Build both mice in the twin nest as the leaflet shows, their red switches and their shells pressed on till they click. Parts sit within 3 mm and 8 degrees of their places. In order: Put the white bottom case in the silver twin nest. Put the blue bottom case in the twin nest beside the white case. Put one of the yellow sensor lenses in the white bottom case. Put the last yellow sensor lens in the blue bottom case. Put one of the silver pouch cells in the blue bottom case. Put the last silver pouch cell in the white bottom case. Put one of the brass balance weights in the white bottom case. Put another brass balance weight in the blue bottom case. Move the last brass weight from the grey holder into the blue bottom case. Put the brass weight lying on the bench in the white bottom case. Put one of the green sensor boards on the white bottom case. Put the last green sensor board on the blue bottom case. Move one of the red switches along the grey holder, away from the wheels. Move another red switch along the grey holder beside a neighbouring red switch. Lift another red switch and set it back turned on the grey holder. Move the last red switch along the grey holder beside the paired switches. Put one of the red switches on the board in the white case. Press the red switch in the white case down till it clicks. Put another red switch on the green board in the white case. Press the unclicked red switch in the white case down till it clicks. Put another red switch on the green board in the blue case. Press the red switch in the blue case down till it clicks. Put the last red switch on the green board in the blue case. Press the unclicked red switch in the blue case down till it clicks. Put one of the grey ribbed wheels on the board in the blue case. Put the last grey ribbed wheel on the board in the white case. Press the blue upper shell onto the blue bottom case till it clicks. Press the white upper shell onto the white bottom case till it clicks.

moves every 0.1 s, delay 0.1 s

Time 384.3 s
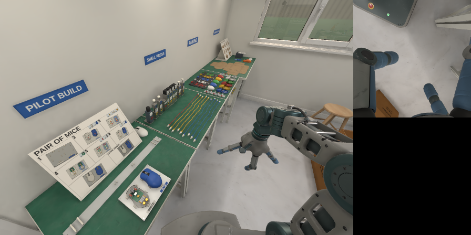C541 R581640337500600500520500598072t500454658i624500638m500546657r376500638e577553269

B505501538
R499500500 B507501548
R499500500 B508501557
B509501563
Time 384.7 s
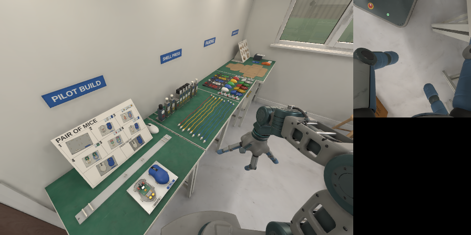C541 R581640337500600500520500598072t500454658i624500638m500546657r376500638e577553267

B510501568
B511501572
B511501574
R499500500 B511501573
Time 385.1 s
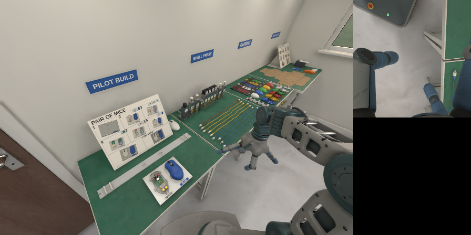C541 R581640337500600500520500598072t500454658i624500638m500546657r376500638e577553266

B511501571
B510501567
B509501560
B507501552
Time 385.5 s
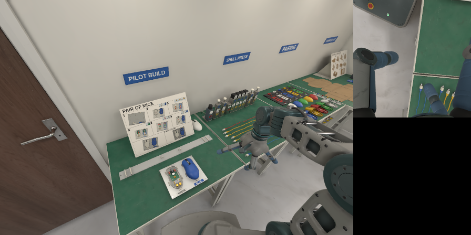C541 R580640337500600500520500598072t500454658i624500638m500546657r376500638e577553267

B506501543
R501499500 B505501533
R501500500 B503501521
B501501509
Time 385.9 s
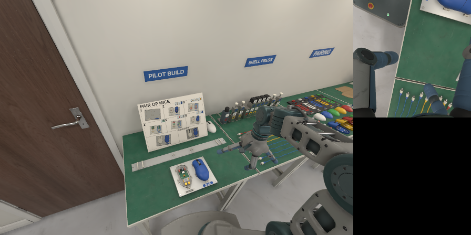C541 R581640337500600500520500598072t500454658i624500638m500546657r376500638e577553268

R501500499
hold
hold
hold
R499493508500493500500 B500500500
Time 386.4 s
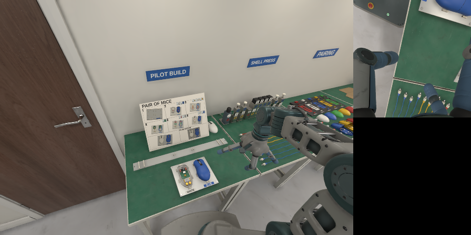C541 R581640337500600500520500598072t500454658i624500638m500546657r376500638e577553268

R499486519500483500500t500498500m500502500
R498488535500470500500
R497495547500459500500
R496499555500453499500
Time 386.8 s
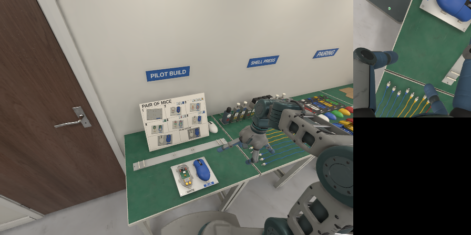C541 R580636345499600500495500600075t500453658i624500638m500547657r376500638e577553275

R496500557500451499500
R495500557501450499500
R495501558501450500500
R496500558501453499500e495521554
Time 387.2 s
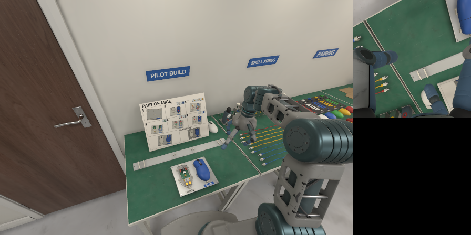C541 R579635369499600499430500572076t500453658i624500638m500547657r376500638e577558298

R496501557501458499500e494523552
R496506549501471500500e495522547
R497512541501485500500e496522538
R498519526501494499500e495515524
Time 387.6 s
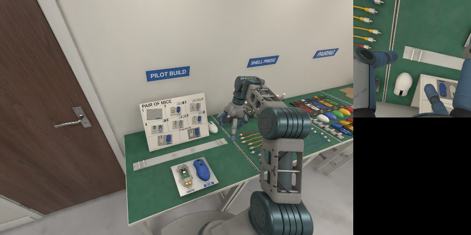C541 R577636392499600499402500520076t500453658i624500638m500547657r376500638e575568321

R499524512e497509511
R500524504
R501521501501501500500
R500512500
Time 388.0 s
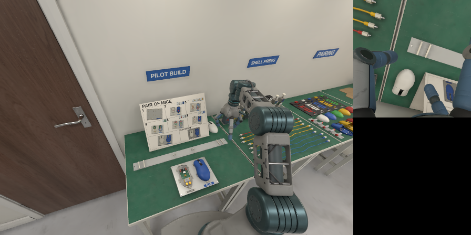C541 R577645399500600499401500514076t500453658i624500638m500547657r376500638e574573328

hold
hold
R500500500
hold
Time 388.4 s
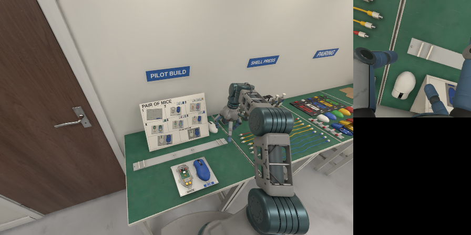C541 R577649400500600500401500514076t500453658i624500638m500547657r376500638e574574328

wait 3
R500509507500501500500t500498500m500502500
R501519515500502500500
R501526522500502500500
R500527524500502500500
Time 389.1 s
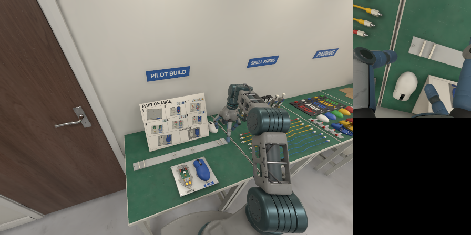C541 R577652403500600500401500516078t500451658i624500638m500548657r376500638e574576332

R498523526500502500500
R496517527501502500500
R493510527
R491505527
